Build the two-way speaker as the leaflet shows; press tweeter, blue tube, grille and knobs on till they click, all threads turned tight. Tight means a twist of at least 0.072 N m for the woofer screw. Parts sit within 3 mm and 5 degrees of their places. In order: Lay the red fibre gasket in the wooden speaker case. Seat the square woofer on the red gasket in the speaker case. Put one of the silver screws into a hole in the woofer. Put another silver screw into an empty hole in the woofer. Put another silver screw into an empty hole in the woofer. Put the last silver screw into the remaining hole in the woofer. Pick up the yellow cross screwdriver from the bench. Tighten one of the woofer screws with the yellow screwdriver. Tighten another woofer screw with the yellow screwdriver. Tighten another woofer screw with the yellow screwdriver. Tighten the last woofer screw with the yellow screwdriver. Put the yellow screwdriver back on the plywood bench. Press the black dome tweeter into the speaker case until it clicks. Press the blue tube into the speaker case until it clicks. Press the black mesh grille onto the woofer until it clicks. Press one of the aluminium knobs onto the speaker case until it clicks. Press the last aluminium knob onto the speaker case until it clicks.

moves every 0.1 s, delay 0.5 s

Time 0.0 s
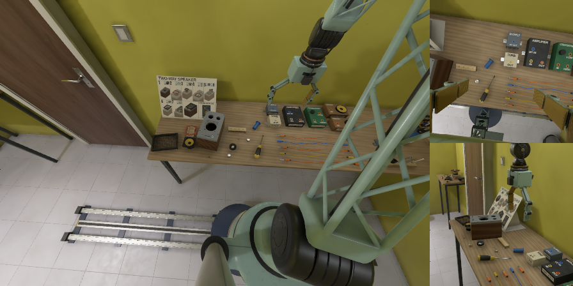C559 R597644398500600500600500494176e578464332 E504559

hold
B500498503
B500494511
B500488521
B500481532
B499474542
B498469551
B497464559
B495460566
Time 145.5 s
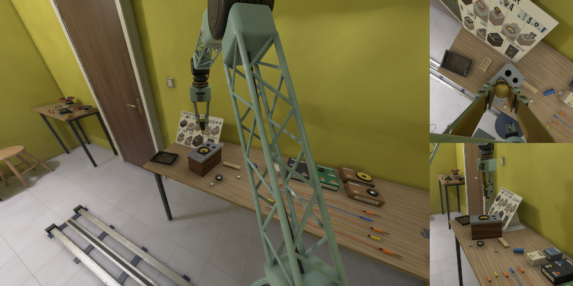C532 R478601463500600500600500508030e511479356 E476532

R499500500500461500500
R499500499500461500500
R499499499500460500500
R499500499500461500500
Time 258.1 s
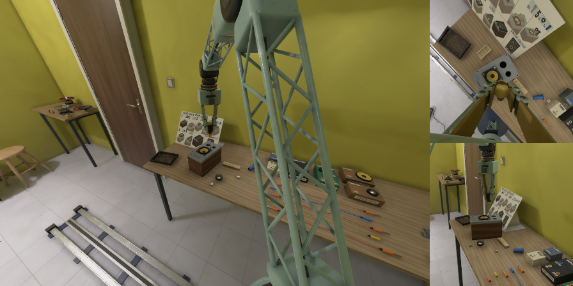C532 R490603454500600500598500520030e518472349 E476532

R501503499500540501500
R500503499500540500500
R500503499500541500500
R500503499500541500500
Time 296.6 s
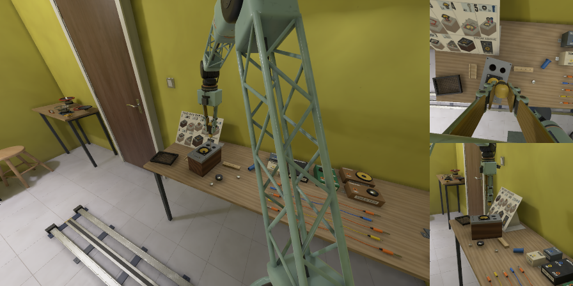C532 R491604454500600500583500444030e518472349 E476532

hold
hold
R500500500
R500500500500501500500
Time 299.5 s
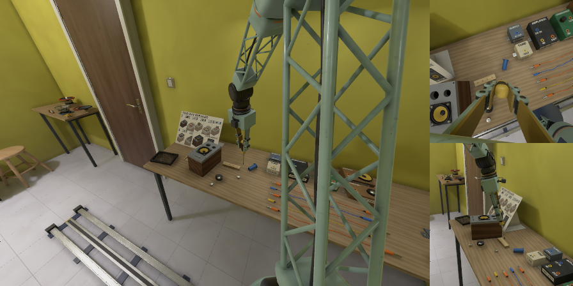C532 R543620425517597516560503420030e536458325 E476532

R500514501
R499506501500500499508
hold
R500504500500500501500
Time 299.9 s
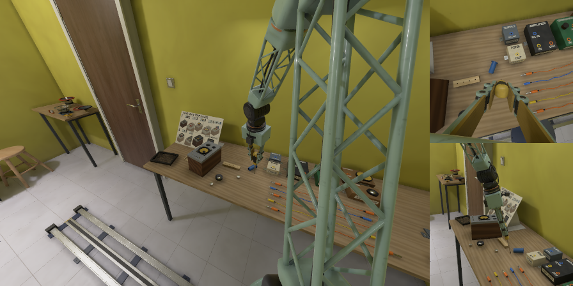C532 R560635415518596520570502429030e543459328 E476532

R496506496497500503500
R491509490495501505500
R488512486493501507500
R485514484491500509500
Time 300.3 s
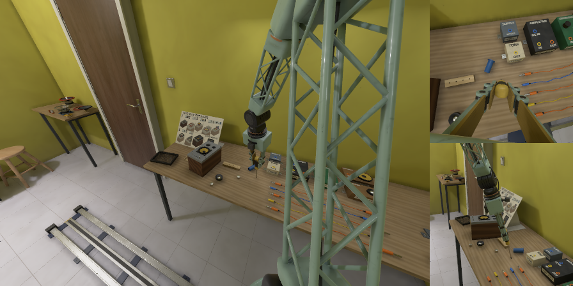C532 R561641414520596520571500430030e543461333 E476532

R482517484491500509500
R481518482491500509500
R481521481493500508500
R482523482495500507500
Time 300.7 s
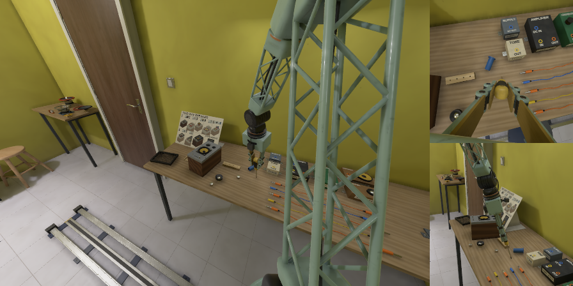C532 R559642412517597517571500429031e543461333 E476532

R484525484497500504500
R486527486
R488528488
R491529491
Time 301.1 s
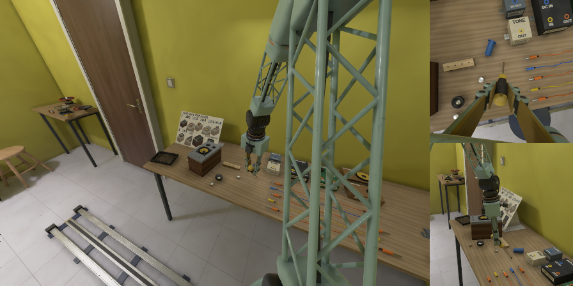C532 R552648405506600505571499429031e544464338 E476532

R494527493
R496522495
R498516497
R498511499
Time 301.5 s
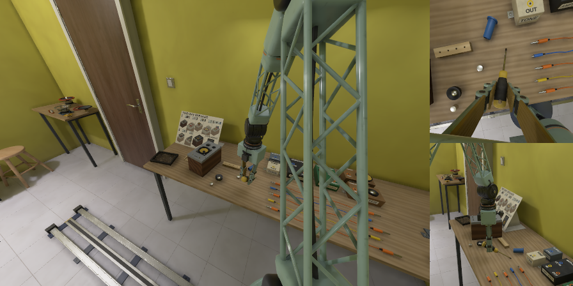C532 R544660398501600500571500429031e543469346 E476532

R499505500
R500502500
hold
hold
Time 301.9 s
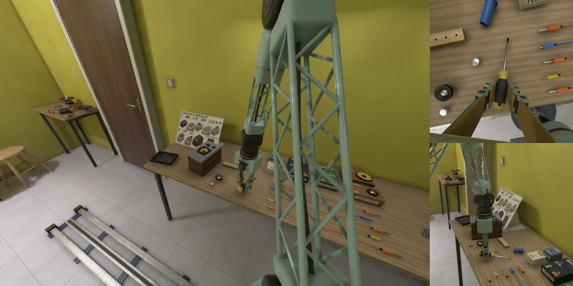C532 R541671394501600500571500430031e541475355 E476532

R500499500500500500517
hold
hold
R500500500
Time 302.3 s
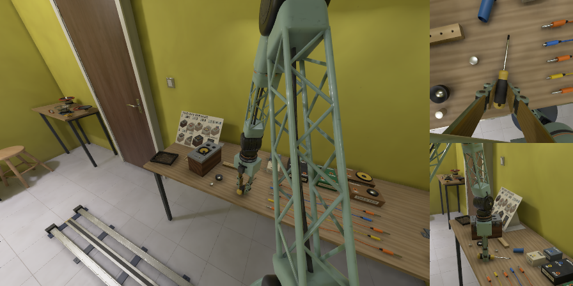C532 R541674394500600500571500429031e541477358 E476532

hold
hold
R500498500
R500485500
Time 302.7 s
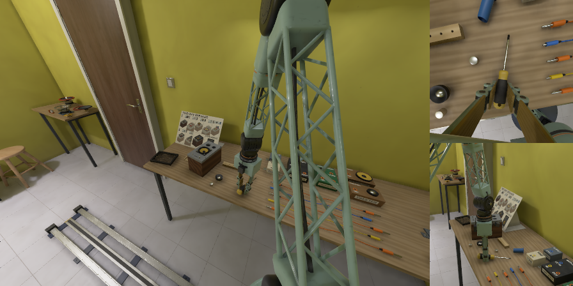C532 R541674394500600500571500429031e541477358 E476532

R497470501500499500518
R485464508498496500500
R471468517497493499500
R459479526498494499500
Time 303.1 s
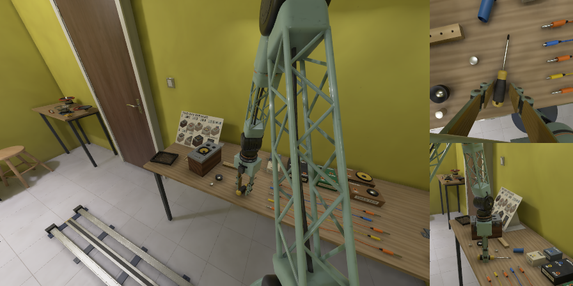C532 R541674394500600500571500429048e541477358 E476532

R451490532501497501500
R448501535502498502500
R449506533502498502500
R459511527501497502500
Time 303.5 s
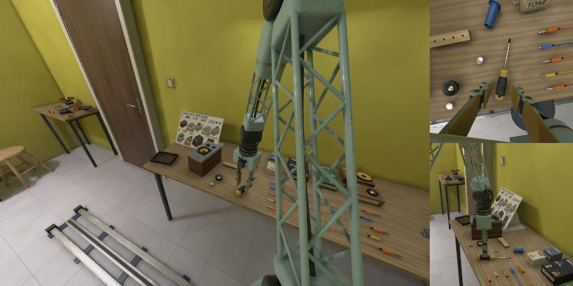C532 R538663396500600500573500431055e539470349 E476532

R471512520500496502500
R484509511501497502500
R494504503
hold
